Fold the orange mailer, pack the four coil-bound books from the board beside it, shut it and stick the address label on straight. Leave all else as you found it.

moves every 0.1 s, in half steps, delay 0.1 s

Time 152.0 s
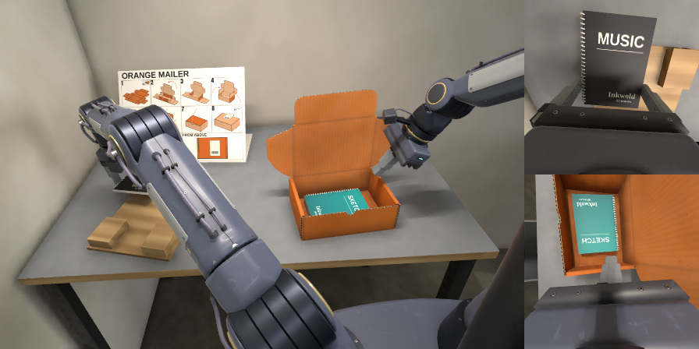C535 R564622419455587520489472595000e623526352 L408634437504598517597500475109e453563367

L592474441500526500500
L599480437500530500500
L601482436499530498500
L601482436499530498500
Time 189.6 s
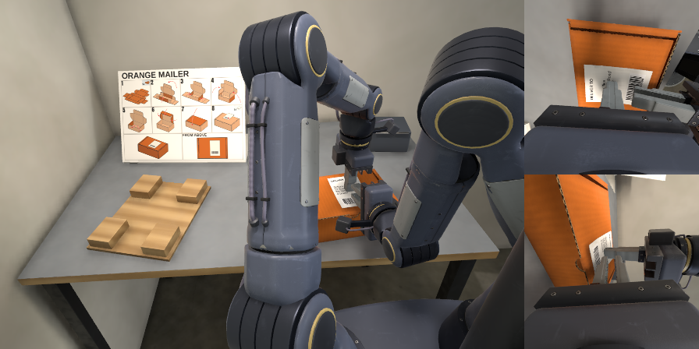C535 R548625406485526595496403526013e551535329 L547630414499600503515503401000e507532358

R500514500
R502508491 L498504507
R504508482 L498504515
R505508470 L495504530
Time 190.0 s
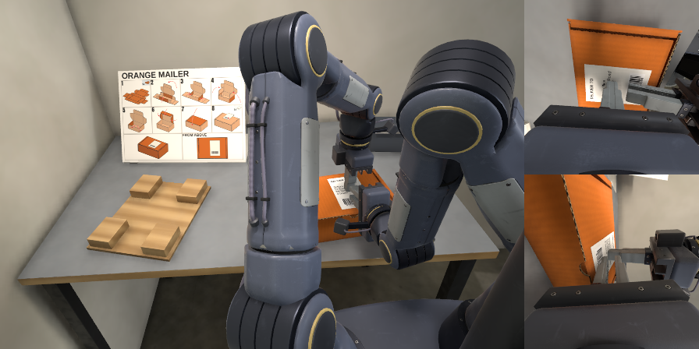C535 R548627407485525596496403525012e548537330 L547630414499600503515503401000e507532358

R507508463 L493504537
R506508461 L493504543
R507508465 L493504537
R506508474 L496504524
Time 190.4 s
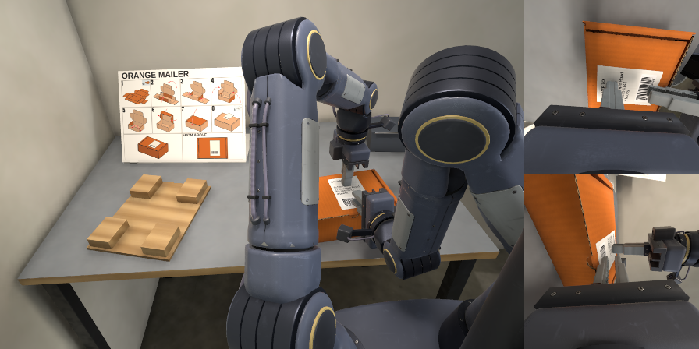C535 R549627401485524596497403524011e547538325 L546630421500600502515502401000e508535363

R504504482 L495502514
R503490489 L498486509
R502476491 L498468507
R503476495 L500468500
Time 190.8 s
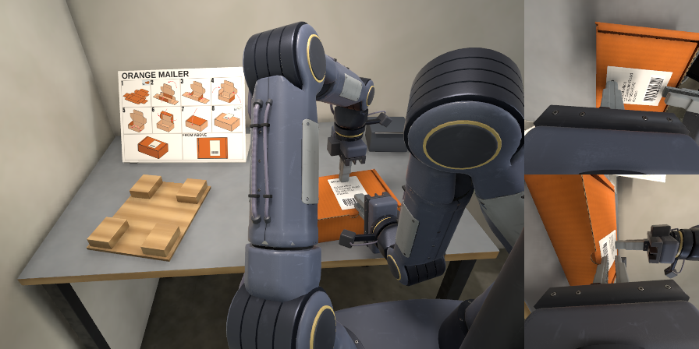C535 R549626399485525596496403525013e549536324 L546629424499600503515503401000e508536363

R501488498 L501484498
hold
hold
R499484498500500500540 L492464494500500500540
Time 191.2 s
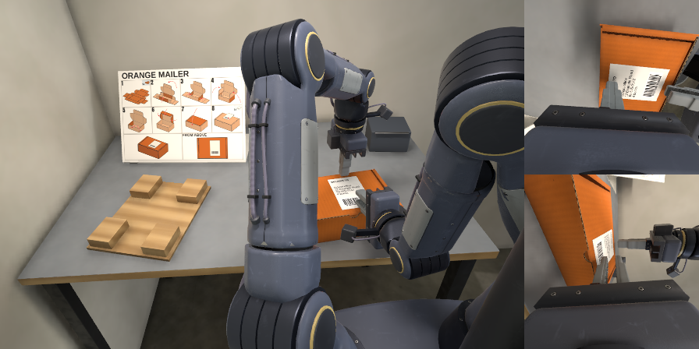C535 R550623399485526595496403526013e553533322 L546625424499600503515503401000e507535362

R501468498500500500540 L480434487500500500540
R500460494500500500540 L454432475502500499540
R502462491498500501540 L429454465502500501540e454464444
R501462487496500499540 L413466459502500501540
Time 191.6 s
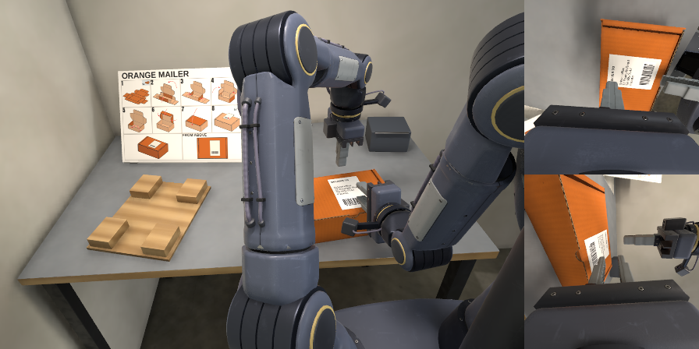C535 R550618399485526595496404526030e560528320 L541616422500600504515504401000e503531357

R504464482494500500536 L417470458502500501540
R505466478491500498500 L412472457502500501540
R506468474491500498500 L414472456502500501538
R505468472489500499500 L412472457502500501500
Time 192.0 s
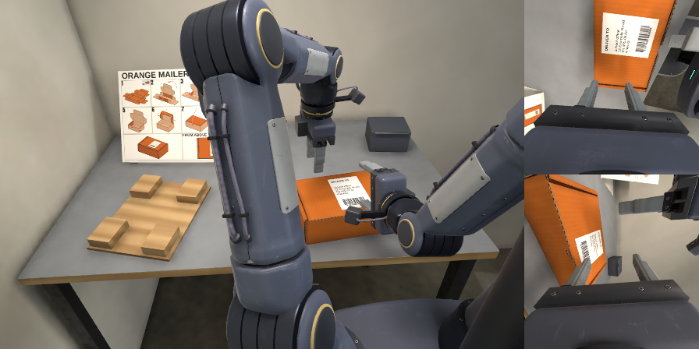C535 R550611396485531594495405530081e576521316 L524610413499600506515506401057e492524344

R505470472489500499500 L415472458502500501500
R505470472489500499500 L415470458502500499500
R504472474489500499500 L419472459502500499500
R504482482 L447482472502500501500
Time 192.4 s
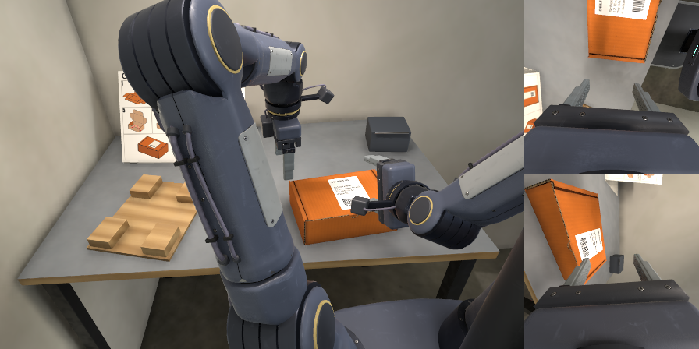C535 R551605390485538591494407537081e596517313 L506604405499600508515508401080e482522330

L480494489
R501500498
hold
hold
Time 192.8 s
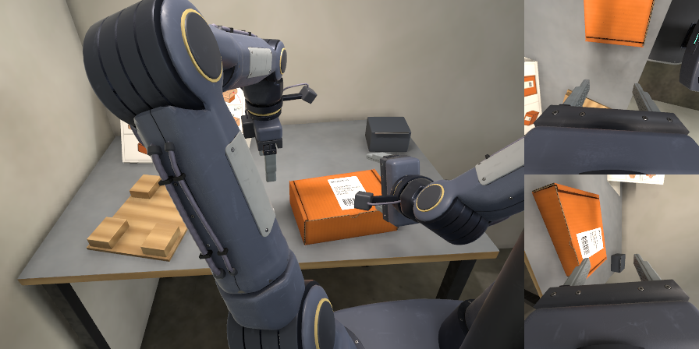C535 R551603388485541590494409540081e603517314 L499602401499600509515509402080e479521324

hold
hold
hold
hold
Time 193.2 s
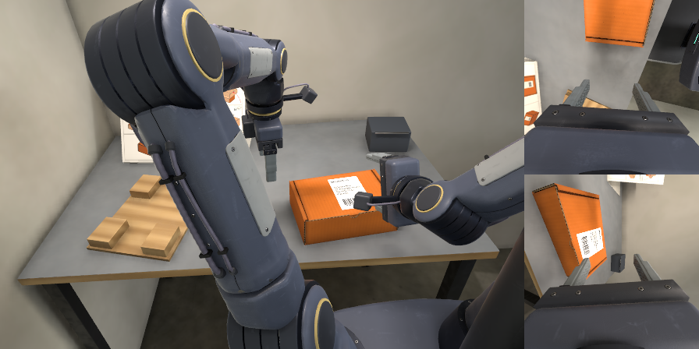C535 R551603388485541590494409540081e603517314 L499602401498600509515509402080e479521324

hold
hold
hold
hold
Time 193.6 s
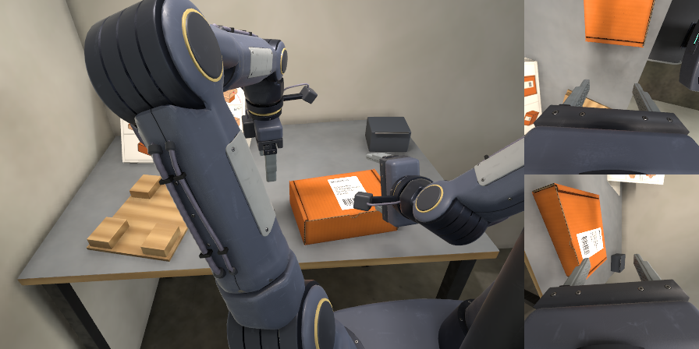C535 R551603388485541590494409540081e603517314 L499602401498600509515509402080e479521324

done
